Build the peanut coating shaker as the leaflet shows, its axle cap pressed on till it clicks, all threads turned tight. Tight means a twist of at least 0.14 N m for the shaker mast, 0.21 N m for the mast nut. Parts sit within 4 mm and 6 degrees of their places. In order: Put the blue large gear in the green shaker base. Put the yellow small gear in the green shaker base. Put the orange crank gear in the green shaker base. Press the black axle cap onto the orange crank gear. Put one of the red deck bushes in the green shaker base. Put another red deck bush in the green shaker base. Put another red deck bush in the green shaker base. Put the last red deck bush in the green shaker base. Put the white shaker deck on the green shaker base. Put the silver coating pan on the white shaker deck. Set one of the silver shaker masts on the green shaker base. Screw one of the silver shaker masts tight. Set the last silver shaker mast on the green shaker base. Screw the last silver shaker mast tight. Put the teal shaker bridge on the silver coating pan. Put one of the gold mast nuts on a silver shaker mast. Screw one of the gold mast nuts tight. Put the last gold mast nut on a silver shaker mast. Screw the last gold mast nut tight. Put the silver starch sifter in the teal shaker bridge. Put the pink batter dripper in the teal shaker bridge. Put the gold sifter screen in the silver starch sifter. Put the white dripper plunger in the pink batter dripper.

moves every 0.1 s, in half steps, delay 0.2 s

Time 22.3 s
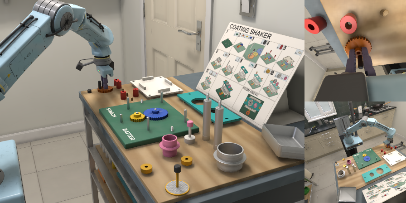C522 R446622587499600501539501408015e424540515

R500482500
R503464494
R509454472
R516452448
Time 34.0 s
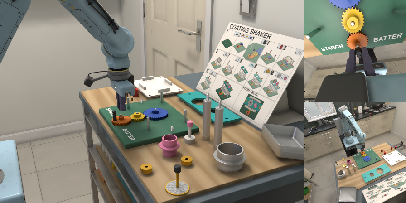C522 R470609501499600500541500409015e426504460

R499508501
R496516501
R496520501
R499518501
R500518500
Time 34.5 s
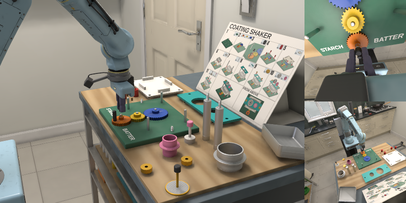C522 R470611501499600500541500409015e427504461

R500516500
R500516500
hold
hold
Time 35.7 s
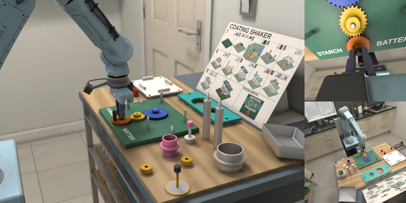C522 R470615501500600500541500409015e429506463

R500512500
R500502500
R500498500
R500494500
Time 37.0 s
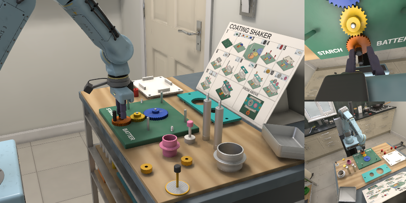C522 R470615501499600500541500409026e429506462

R499480501
R500474500
R501472499
R503474497
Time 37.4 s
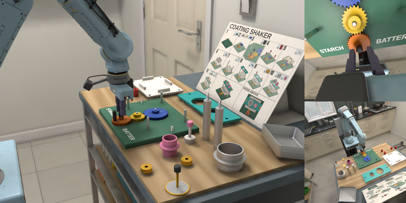C522 R469611502500600500541500409026e427505462

R500484497
Re502498490
hold
hold
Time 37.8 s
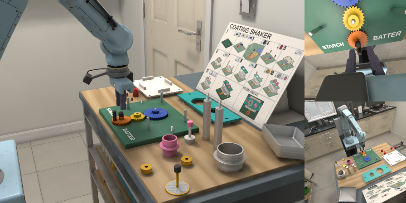C522 R470607501500600500541500409026e425503460

R500498500
R500490500e500490500
R500474500e500474500
R500458500e499460499
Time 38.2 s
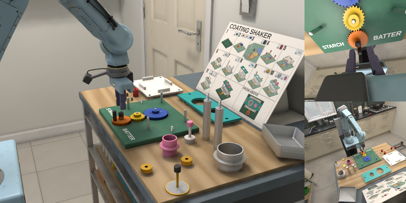C522 R470607501499600500541500409026e425503459

R500448500e494454497
R501452499e496456499
R500458500e500458500
R500460500e500460500
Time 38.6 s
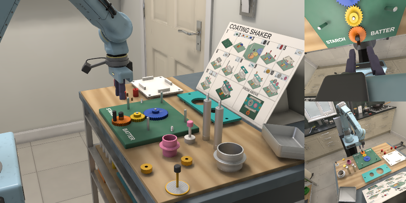C522 R470597501500600500541500409026e425496459

R500462500e500460500
R500468500e504462501
R500484500e508474503
Re504490501
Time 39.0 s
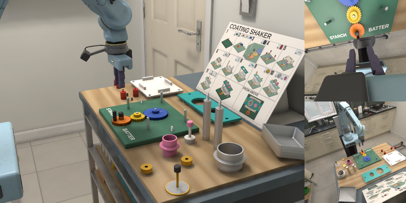C522 R470589501500600500541500409026e425487459

hold
hold
hold
R501504518500500500508
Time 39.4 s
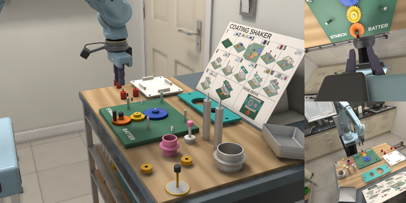C522 R470588501499600500541500409026e426484459

R505510540
R508516562
R509520578
R510524591
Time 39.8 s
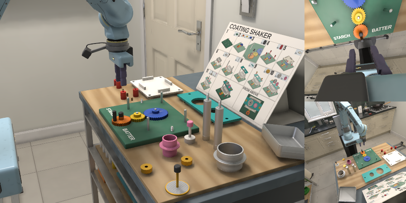C522 R470589507499600500541500409034e427485462

R510528599501500499500
R512530601
R510530596
R510532596
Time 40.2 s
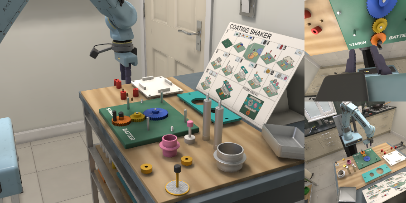C522 R472594527500600500541501409034e433493474

R509534598
R510536599
R510538593
R509540586
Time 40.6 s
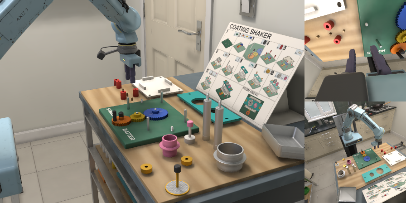C522 R475601548499600500541501409034e437505489

R508542579
R506540564
R504532544
R503516520500500497500
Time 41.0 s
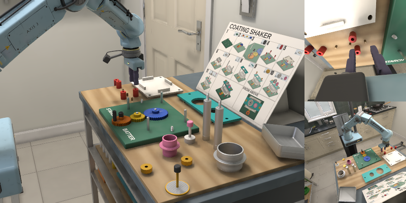C522 R477610566499600500541501409034e439521503

R500506506
hold
hold
R504510499501500501500
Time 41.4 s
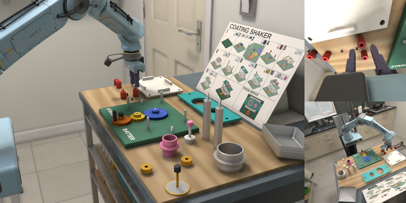C522 R477613570500600500540500409034e439528508

R506520497
R506526497501500501500
R501526499
R500524497
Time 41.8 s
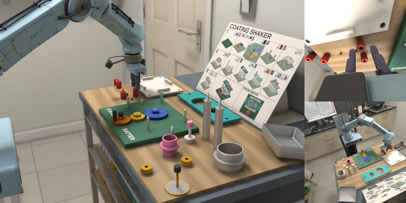C522 R478616570500600501540501409034e440529507

R501518496
R501510496
hold
hold
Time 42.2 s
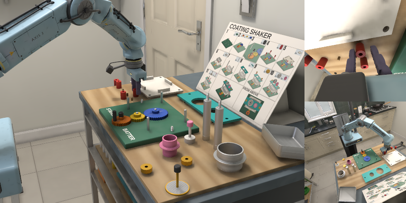C522 R478620569499600501540502409034e441531508

hold
R499500501500500500466
hold
hold
hold
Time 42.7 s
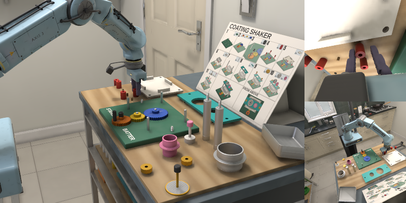C522 R478621569499600501540502409032e442531508

hold
hold
R501490499
R501474499
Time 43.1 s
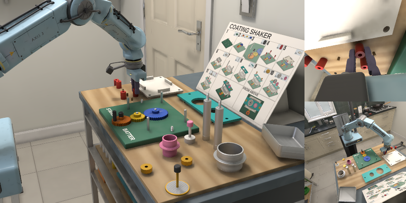C522 R478621569499600501540502409021e441531508

R507456493
R516446482
R530446465499500501500
R546448447
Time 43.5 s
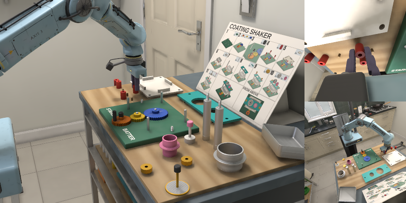C522 R479615569499600501540502409020e441528506

R556456434
R560466427e530476445
R560478427
R560488430
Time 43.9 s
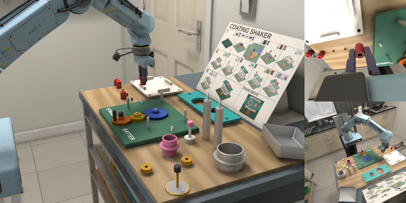C522 R488605558499600501540501409020e444521499

R550496440
R539504454
R523506472
R509504489
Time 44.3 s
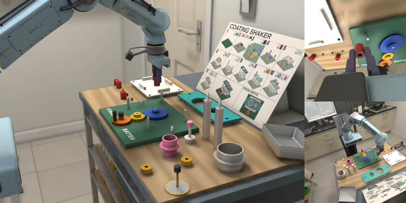C522 R500601544499600501541501409020e450519489

hold
R500500500
hold
R500504500
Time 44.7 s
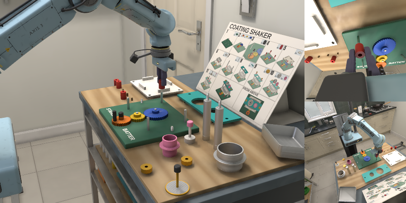C522 R503602540499600501540501409020e451519486

R499512501499500499500
R499518501
R499518501
R500520500
R500524500
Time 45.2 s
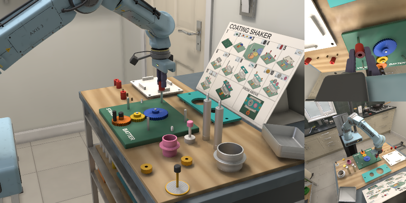C522 R503604540500600500541500409020e451520487

R500526500
R500526500
R500528500
R500528500
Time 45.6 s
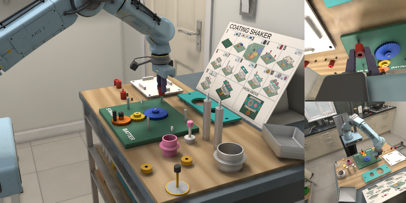C522 R503609540500600500540500409020e452522488

R500524500
R500518500
R500512500
hold
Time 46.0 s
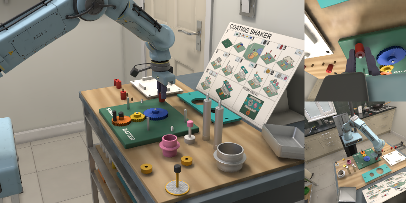C522 R503615540500600500540500409020e454525489

R500502500
hold
hold
R500502500500500500513
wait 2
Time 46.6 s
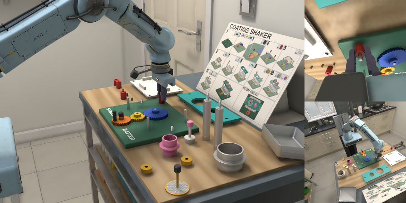C522 R503616540500600500540500409020e454526489

hold
R499496501
R499492504
R499482504
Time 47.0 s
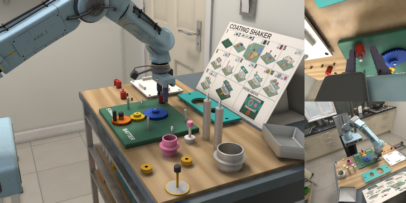C522 R503617540500600500540500409034e454526489

R499468501
R493458510500496500500
R481452527501488499500
R467460546501480499500
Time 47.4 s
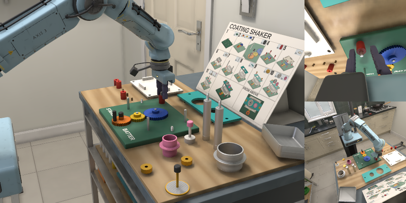C522 R502613541500600500540500409034e453524489

R451468564501472496500
R443480576503468494500
R441488580504464496500
R444496577503464497500
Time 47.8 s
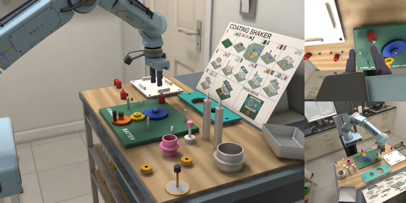C522 R496604550501600501553500415034e448520492

R442502579503466497500
R440506578503464497500
R441508580504464496500
R442514579506466497500e483530537
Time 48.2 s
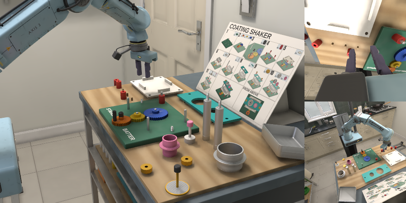C522 R483603567504600504573500432034e442521501

R442516579506464497500
R443520576504464499500
R440522578506464497500
R445528576506466497500
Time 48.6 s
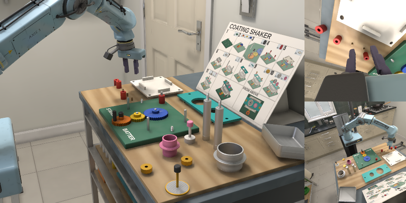C522 R470605584504600509589500454034e437527509

R448532570504468499500
R455534560503472500500
R466532545503480500500
R481524527503488500500
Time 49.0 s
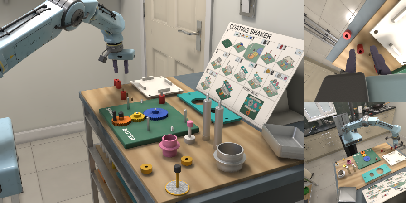C522 R458611600503599513598500479034e431538520

R491510511
hold
hold
hold
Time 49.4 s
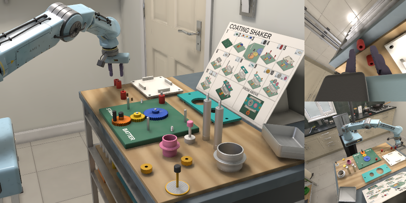C522 R453616607501599515599500489034e428546524

R504512499
R503522497501500501500
R503528497
R501526499
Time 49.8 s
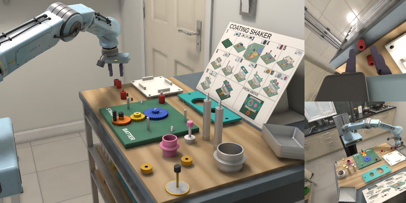C522 R453616607501599515599500489034e428546524

R501524501
R504518501
R503510500
hold
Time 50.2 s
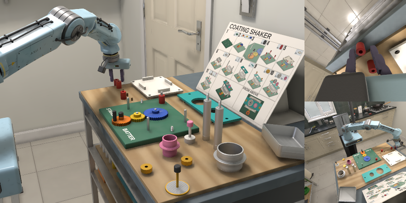C522 R454622606501599516599501489034e429549524

hold
hold
R500500500500500500466
hold
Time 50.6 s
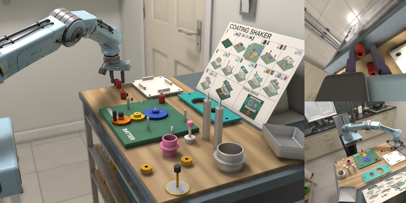C522 R454623606501599516599501489034e429550524

hold
hold
hold
hold
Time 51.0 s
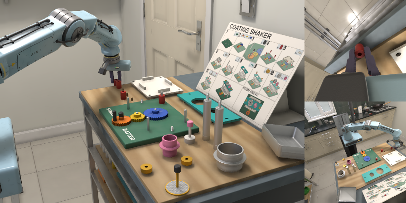C522 R454623606501599516599501489020e429550524

R500488500
R501470499
R507450487
R519438468
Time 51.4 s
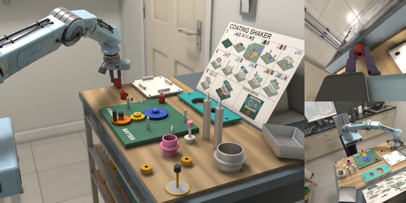C522 R454622606501599516599501489019e429549524

R535434447
R545444428
R551454417e545428428
R553462412
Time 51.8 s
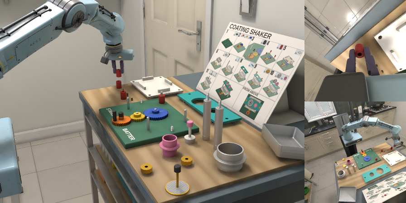C522 R459609598501599516599501489019e432537518

R555470410
R553476409
R555478407
R556482406
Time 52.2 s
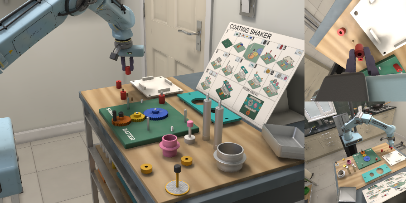C522 R471601579501599516599501489019e441523503

R556486406
R556488406
R555490407
R555492407
